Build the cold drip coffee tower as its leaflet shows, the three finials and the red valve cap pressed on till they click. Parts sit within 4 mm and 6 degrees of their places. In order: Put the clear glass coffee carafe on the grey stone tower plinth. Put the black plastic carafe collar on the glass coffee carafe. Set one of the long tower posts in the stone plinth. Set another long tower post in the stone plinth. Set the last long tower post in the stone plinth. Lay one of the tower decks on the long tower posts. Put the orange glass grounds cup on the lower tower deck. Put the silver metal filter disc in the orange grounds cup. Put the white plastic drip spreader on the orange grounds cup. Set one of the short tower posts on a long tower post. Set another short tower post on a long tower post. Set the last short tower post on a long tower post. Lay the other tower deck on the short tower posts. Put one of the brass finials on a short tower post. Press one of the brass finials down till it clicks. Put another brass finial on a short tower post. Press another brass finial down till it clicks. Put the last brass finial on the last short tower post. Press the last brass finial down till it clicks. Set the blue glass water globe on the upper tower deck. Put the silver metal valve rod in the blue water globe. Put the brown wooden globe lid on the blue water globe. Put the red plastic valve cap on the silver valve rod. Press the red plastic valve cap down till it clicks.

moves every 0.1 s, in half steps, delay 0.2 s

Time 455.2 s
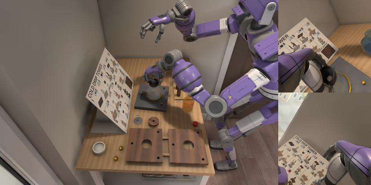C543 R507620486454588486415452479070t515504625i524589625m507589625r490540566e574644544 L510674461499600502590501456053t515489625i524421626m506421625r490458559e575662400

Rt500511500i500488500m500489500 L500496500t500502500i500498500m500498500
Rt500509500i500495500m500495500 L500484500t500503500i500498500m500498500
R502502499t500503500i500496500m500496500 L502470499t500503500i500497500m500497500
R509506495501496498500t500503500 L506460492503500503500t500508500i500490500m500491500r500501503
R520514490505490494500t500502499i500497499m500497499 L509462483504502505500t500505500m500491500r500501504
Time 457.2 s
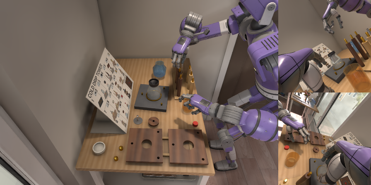C543 R546648464497600499434497425036t515521624i524573626m506572625r490540566e574649539 L552678414456579543561561450073t515497625i524409626m506410625r490460566e653661358

R503526497 L587522456513508517500
R500518500 L577518463511508516500
L564516469510508512500
L546514478509506508500
L531510487506504505500
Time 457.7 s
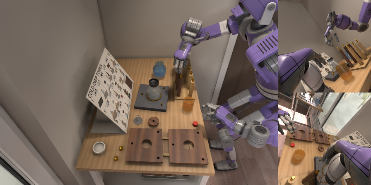C543 R548655463500600500436500423036t515521624i524573626m506572625r490540566e576652540 L574682403447566553546576454073t515497625i524409626m506410625r490460566e678669381

L517506493
hold
hold
hold
R500516500
R499534498502498499500
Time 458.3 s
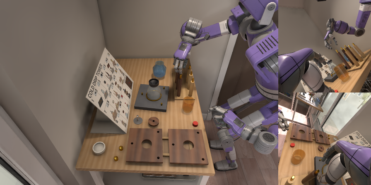C543 R548655463500600500436500423036t515521624i524573626m506572625r490540566e576652540 L579683400446562557543578455073t515497625i524409626m506410625r490460566e681669385

R498546501
R498550501
R500550500
R500548500
R498540501
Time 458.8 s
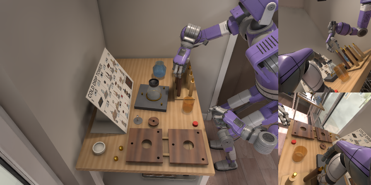C543 R547662463500600500437501422036t515521624i524573626m506572625r490540566e580657542 L579683400446562557543578455073t515497625i524409626m506410625r490460566e681669385

R500528500
R500516500
hold
hold
hold
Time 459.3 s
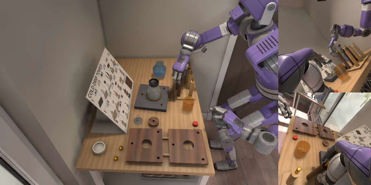C543 R547673463500600500437501422036t515521624i524573626m506572625r490540566e584661543 L579683400446562557543578455073t515497625i524409626m506410625r490460566e681669385

Rt500505500i500494500m500495500
hold
Rt500505500i500494500m500495500
Rt500504500i500494500m500495500
Rt500504500i500494500m500495500
Rt500504500i500493500m500495500
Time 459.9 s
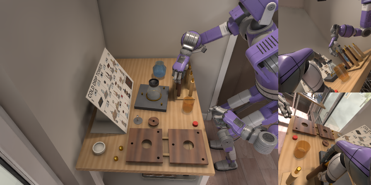C543 R547673463500600500437500422025t515526624i524566626m506567625r490540566e584661543 L579683400446562557543578455073t515497625i524409626m506410625r490460566e681669385

Rt500504500i500493500m500495500
Rt500499500i500498499m500495500
Rm500495500
Rm500495500
Rt500506499i500496500m500500499r500500499
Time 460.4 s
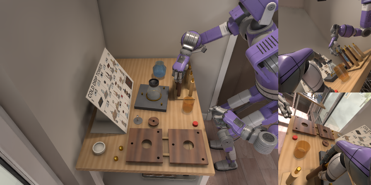C543 R547673463500600500437500422017t515528625i524560626m506560626r490540566e584661543 L579683400446562557543578455073t515497625i524409626m506410625r490460566e681669385

Rt500507499r500500498
R500490500r500500497
R500474500i499496499m500499500
R500452500t501504499r500500498
R500432500
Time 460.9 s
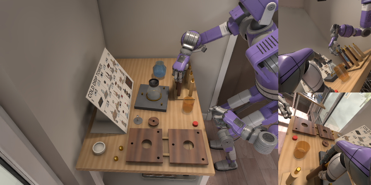C543 R547671463500600500437500422016t514529625i525560626m506560625r490541564e584661543 L579683400446562557543578455073t515497625i524409626m506410625r490460566e681669385

R498416501
R492406502502500499500
R480410504502502499500
R465414510500504500500e468422503
R449430517500508500500e477424513
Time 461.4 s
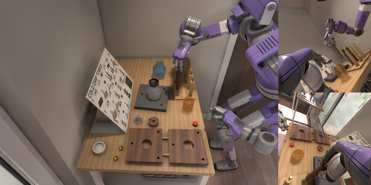C543 R546650464500600501437501422016t514529625i524559626m506559626r490541563e575651539 L579683400446562557543578455073t515497625i524409626m506410625r490460566e681669385

R432440524500512500500
R422454525500512500500
R412468528498512501500
R409484531499514502500
R407502532501516502500
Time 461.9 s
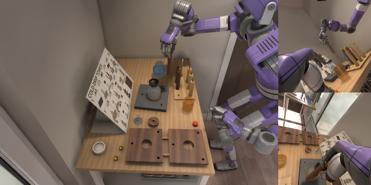C543 R529633469501600501430501428016t514529625i524559626m506559626r490541563e569633539 L579683400446562557543578455073t515497625i524409626m506410625r490460566e681669386

R409520531501514502500
R410536529501514502500
R412546526501514502500
R420548519499512502500
R438544495501510502500
